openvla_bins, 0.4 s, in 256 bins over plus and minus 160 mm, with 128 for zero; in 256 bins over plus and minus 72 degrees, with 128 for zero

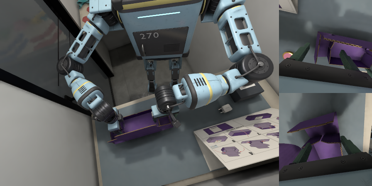R -107 184 737, 23 51 83, -18 -81 56, 90. L 127 123 653, 16 51 85, -97 26 3, 92. Base. Camera 798, -19 -38 -91

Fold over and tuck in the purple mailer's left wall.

128 128 128 128 128 128 208 137 148 175 128 127 127 207 128 128 128
